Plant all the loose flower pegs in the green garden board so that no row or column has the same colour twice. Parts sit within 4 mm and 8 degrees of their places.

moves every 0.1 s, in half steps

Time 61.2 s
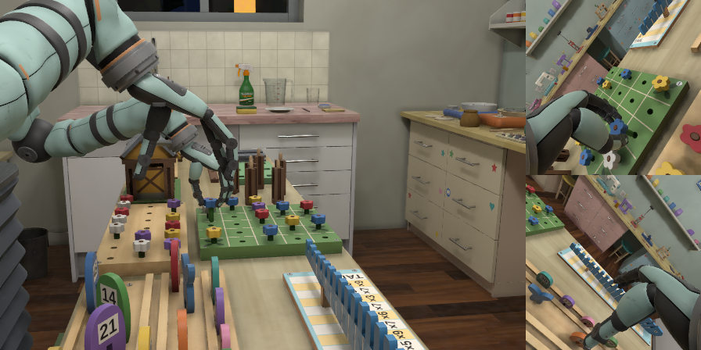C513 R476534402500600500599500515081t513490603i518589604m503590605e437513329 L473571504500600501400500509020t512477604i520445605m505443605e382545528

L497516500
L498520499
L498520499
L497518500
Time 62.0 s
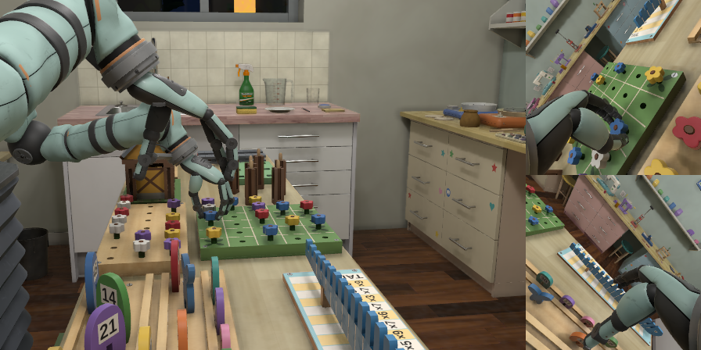C513 R476534402500600500599500515081t513490603i518589604m503590605e437513329 L473577504500600500400500509020t512477604i520445605m505443605e381546527

L500498500t500495499i499502499m500502499
L500500500t499500500i499500500m500500501
Lt499501500i500499500m500499500
L497498500t500502500i500498500m500498500
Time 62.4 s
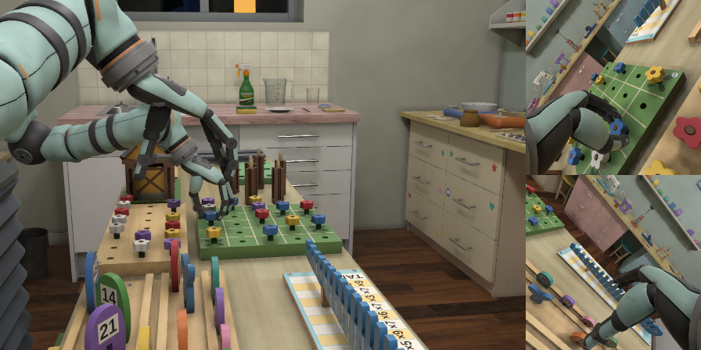C513 R476534402500600500599500515081t513490603i518589604m503590605e437513329 L474577504500600501400500509022t512478604i520444605m505443605e381546527

L497496500t500502500i500497500m500498500
L497492500t500503500i500497500m500497500
L498486499t500505500i500495500m500496500
L496476499m500496500
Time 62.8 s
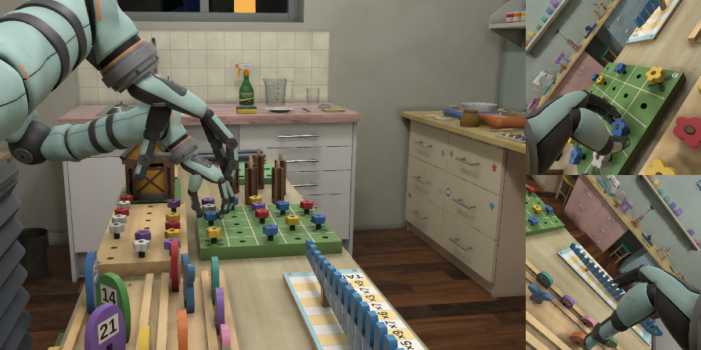C513 R476534402500600500599500515081t513490603i518589604m503590605e437513329 L473577504500600501400500509027t512481604i520441605m506440605e381546527

L484466499500506500500t501503500i500497500
L467462494500514500500i500498500
L442474492500522500500
L424492491499528502500t500501500
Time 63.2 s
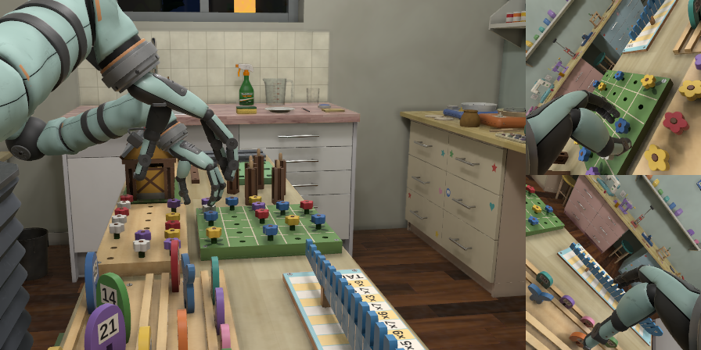C513 R476534402500600500599500515081t513490603i518589604m503590605e437513329 L466570503501600501402500518034t513484604i520437605m506437605e376544532

L434514490497524500500
L454528492497516500500
L476530496500510500500e475506494
L491522499
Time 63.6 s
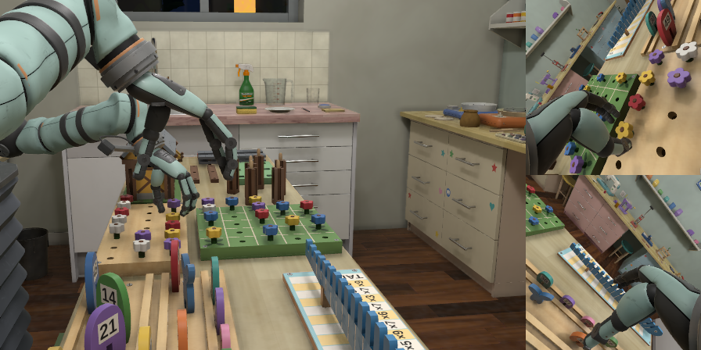C513 R476534402500600500599500515081t513490603i518589604m503590605e437513329 L456575502501600500405501532035t513485604i520437605m506437605e366544534

L498510499
hold
hold
L497498500
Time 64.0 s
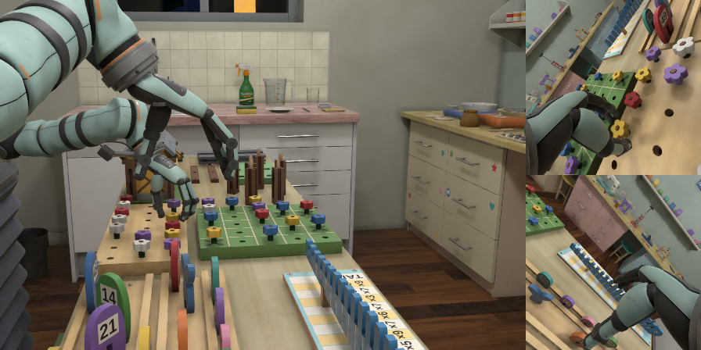C513 R476534402500600500599500515081t513490603i518589604m503590605e437513329 L456576502501600500405500532035t513485604i520437605m506437605e366544533

hold
Lt500497500i500502500m500503500
L498498499t500492500i500508500m500508500
L498500499t500488500i500511500m500512500
Lt500492500m500508500
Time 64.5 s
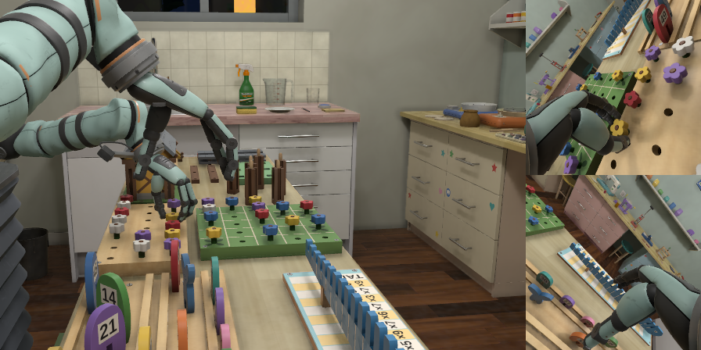C513 R476534402500600500599500515081t513490603i518589604m503590605e437513329 L456577502500600500405500532023t513479604i520443605m506443605e365544533

Lt500497499i499500500m500501499
Lt501493498i499500499m500501498
L499496502t501490497i499501499m500503498
L499488502i500503499
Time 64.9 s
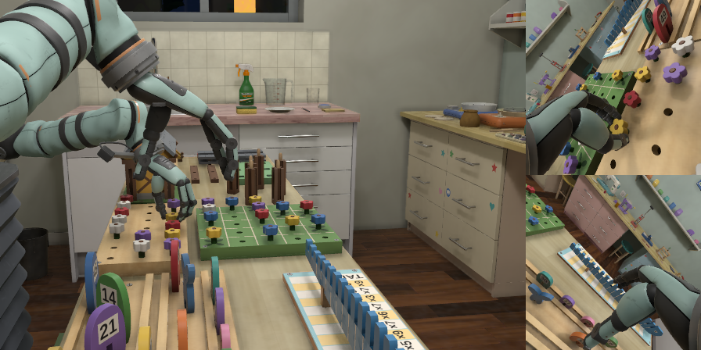C513 R476534402500600500599500515081t513490603i518589604m503590605e437513329 L456577502500600500405500532021t513477604i520443605m506443605e365544533

L498476499t501491498i500505499m499506498
L498460499
L503446502
L526442516500504500500t500491498
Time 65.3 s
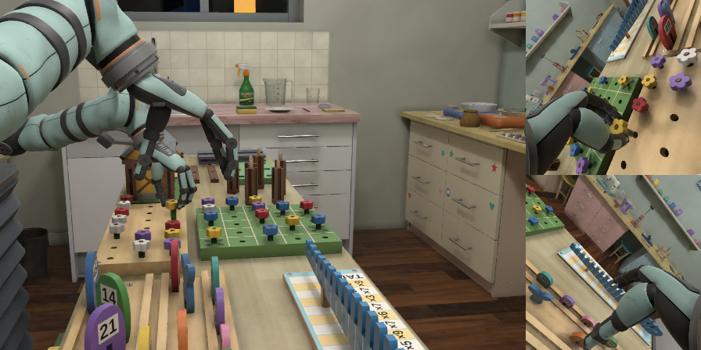C513 R476534402500600500599500515081t513490603i518589604m503590605e437513329 L456569502501600500405500532020t513477604i520444605m505444605e368542536

L550446530499508502500
L569468541499508502500e568474518
L581488549500508500500e568480504
L582498550501510498500e567480498
